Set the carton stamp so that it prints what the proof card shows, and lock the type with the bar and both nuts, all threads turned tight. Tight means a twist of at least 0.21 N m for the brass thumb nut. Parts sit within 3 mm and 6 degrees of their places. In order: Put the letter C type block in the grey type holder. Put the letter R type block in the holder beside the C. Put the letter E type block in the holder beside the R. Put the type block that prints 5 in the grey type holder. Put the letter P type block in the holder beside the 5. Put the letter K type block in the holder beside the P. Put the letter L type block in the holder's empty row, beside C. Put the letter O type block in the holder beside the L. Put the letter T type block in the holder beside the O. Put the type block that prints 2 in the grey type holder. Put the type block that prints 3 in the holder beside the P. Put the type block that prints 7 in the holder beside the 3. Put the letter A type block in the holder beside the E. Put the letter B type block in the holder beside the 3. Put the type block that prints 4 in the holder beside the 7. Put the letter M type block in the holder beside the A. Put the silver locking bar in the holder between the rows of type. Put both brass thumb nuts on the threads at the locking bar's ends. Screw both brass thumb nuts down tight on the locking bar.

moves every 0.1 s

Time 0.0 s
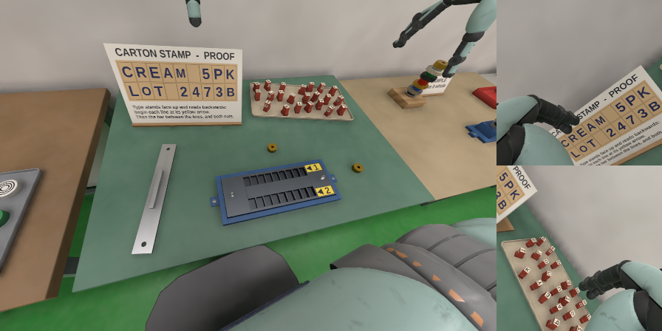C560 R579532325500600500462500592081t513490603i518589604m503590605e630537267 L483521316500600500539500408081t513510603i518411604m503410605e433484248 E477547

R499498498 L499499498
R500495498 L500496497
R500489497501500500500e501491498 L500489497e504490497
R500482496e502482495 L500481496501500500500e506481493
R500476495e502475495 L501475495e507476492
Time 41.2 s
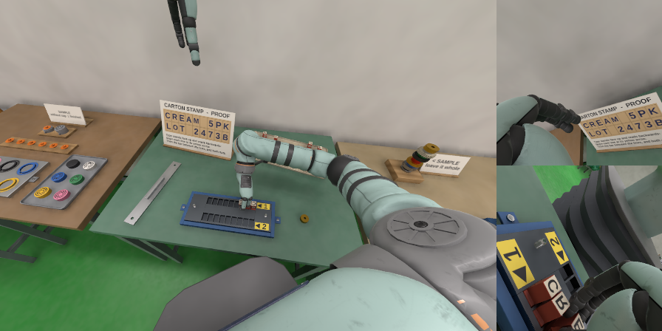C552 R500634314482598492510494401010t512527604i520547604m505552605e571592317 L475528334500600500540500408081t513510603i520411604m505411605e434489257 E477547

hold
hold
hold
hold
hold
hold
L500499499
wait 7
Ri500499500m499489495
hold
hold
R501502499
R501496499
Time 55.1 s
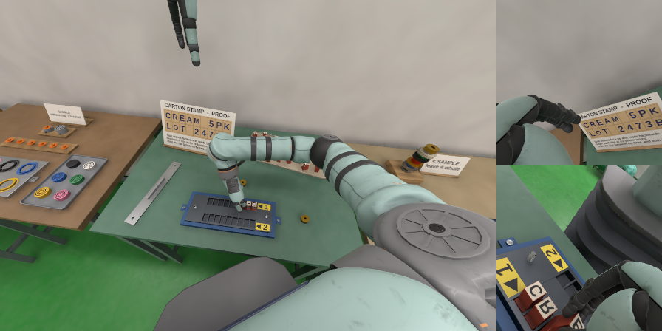C552 R499631312514598509519507402010t513527604i520548605m506551605e557582325 L475528334500600500540500408081t513510603i520411604m505411605e434489257 E477547

R500501498
R497500497
R495500497
R496500497500500501500t499510497i501500500m499491496
R501500498497502508500t499512496
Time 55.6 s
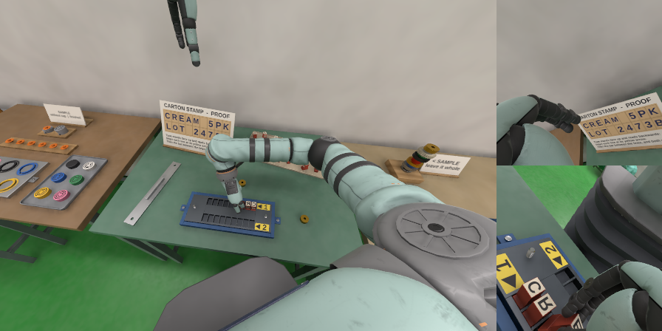C552 R497632312512599509518507402010t514527604i520548605m506551605e555583324 L475528334500600500540500408081t513510603i520411604m505411605e434489257 E477547

R505501500493503515500t499514495i500499499m499490495
R508503502491502519500t499516494i499498499
R509504502491502519500t499515495m499489495
R506503500494501513500
hold
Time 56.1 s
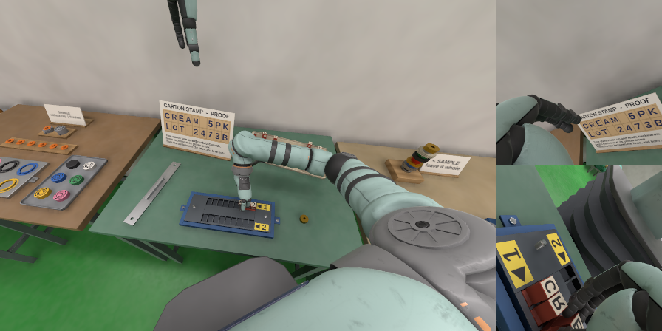C552 R499633313485599496514498401010t514527604i520547605m506551605e568591318 L475528334499600500540500408081t513510603i520411604m505411605e433489257 E477547

hold
hold
hold
R502502499498500504500
R503504500496500508500
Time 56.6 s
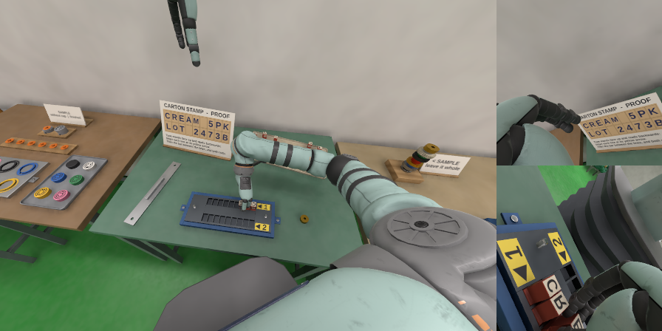C552 R500634313481598494514497401010t513527604i520547605m506551605e570592318 L475528334500600500540500408081t513510603i520411604m505411605e434489257 E477547

R503504500497500506500
R502504499
hold
hold
hold
R501504499500500500500
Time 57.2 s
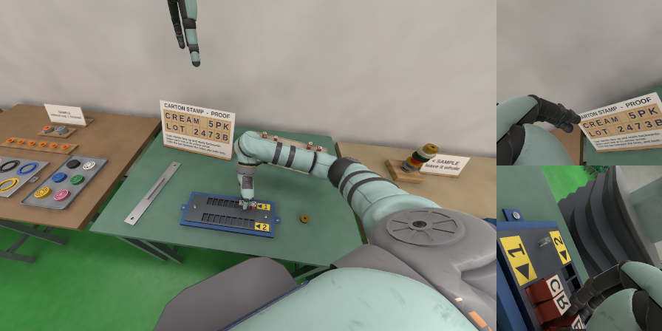C552 R500634313477597492514495401010t513527604i520547604m506551605e572593317 L475528334500600500540500408081t513510603i520411604m505411605e434489257 E477547

hold
hold
hold
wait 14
R501496499
R501488499
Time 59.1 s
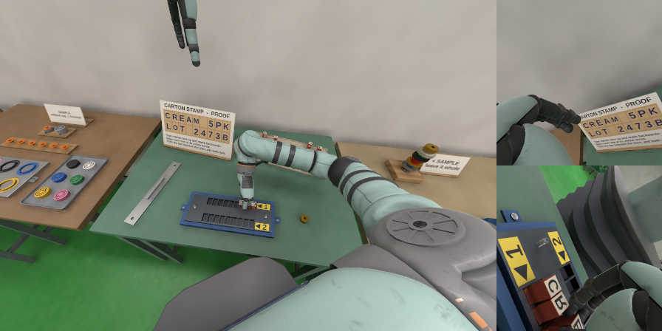C552 R500633313478597492514495401010t513527604i520548605m506551605e572593317 L475528334500600500540500408081t513510603i520411604m505411605e434489257 E477547

R502483499e501494503
R502481499
R500488498
R499495498
hold
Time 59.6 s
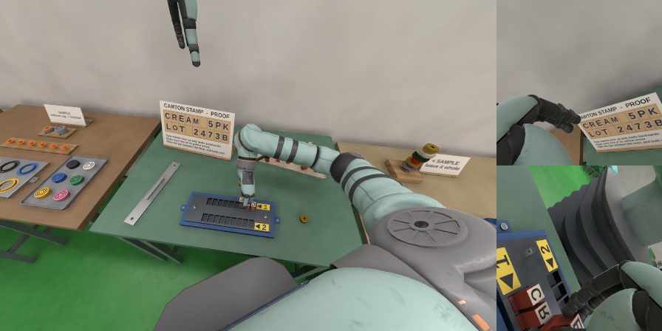C552 R500627313477597492514495401010t513527604i520548605m506551605e572590318 L475528334499600500540500408081t513510603i520411604m505411605e433489257 E477547

hold
hold
hold
R499499498502499496500
R497499497505498491500
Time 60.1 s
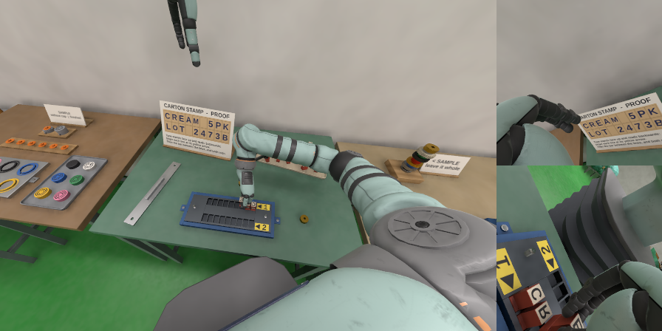C552 R500628313482598494515497401010t513527604i520548605m506551605e571589319 L475528334499600500540500408081t513510603i520411604m505411605e433489257 E477547

R495499496507498487500t499516494i500499500m498488494
R493499496507498485500
R492500496507498484500
R494502497507497485500
R497505498505498491500
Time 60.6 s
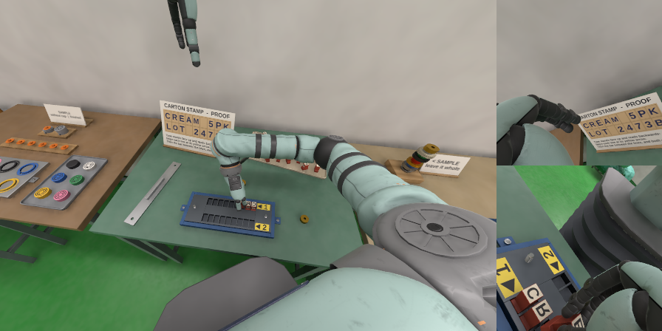C552 R498629312508599507520505402008t514529603i520547605m503552605e559582325 L475528334500600500540500408081t513510603i520411604m505411605e434489257 E477547

R500507499t498514495m501489494
R501506499
R501504499500500500500
R499502498
R497500497
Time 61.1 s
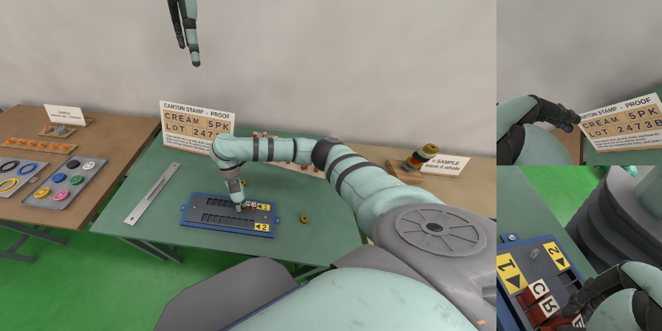C552 R498632312509599508520506402008t514529603i520547605m504552605e557583324 L475528334500600500540500408081t513510603i520411604m505411605e433489257 E477547

R496499497
R497500497499500501500
R501501498496501508500t497513495m501487494
R504502499493503515500
R507503501491503519500e529525483
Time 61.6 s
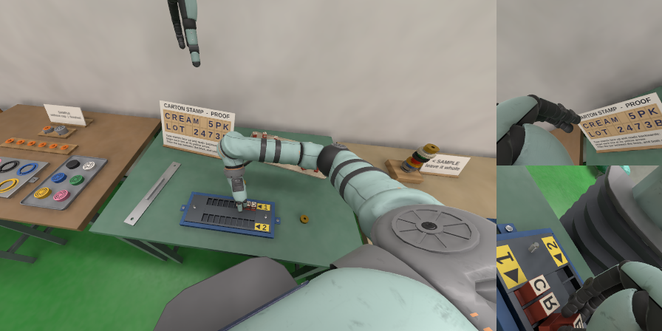C552 R498632312498600502517503402009t513528603i521547605m506552605e562587322 L475528334500600500540500408081t513510603i520411604m505411605e434489257 E477547

R508505502491502520500
R505504500494501513500
hold
hold
hold
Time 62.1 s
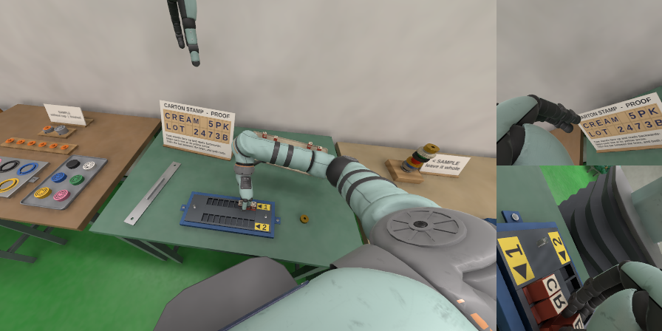C552 R500633313480598494515497401009t513528603i520547605m506552605e570593317 L475528334500600500540500408081t513510603i520411604m505411605e433489257 E477547

hold
hold
hold
hold
Rt498513496i500504500
Ri499504500
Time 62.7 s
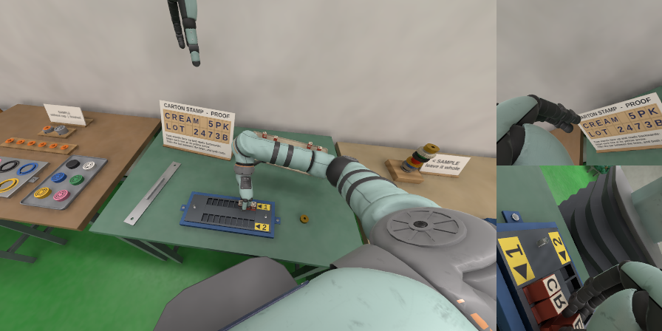C552 R500633313480598494515497401010t513527604i520548604m506552605e570593317 L475528334500600500540500408081t513510603i520411604m505411605e434489257 E477547

Ri499504500
Ri499504500
Ri500504500
Ri501504500
Ri502504499
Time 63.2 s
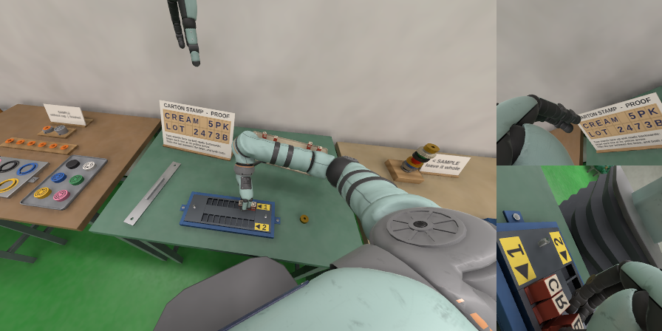C552 R500634313480598494515497401013t513527604i520553604m506551605e570593317 L475528334500600500540500408081t513510603i520411604m505411605e433489257 E477547

Ri502504500
Ri502505500
Ri501505501
hold
hold
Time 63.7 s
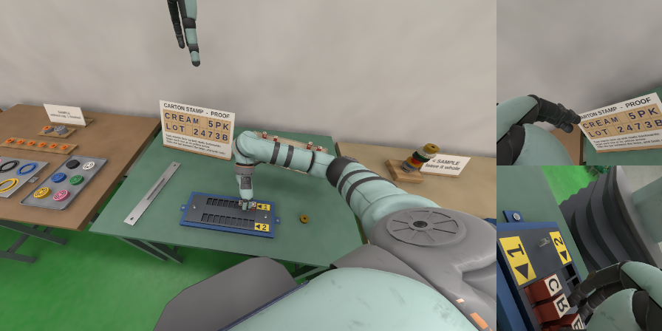C552 R500634313480598494515497401016t513527604i522560605m506551605e570593317 L475528334500600500540500408081t513510603i520411604m505411605e433489257 E477547

R501501499498500504500
R503503500496500508500
R502503499497500506500
hold
R499500498
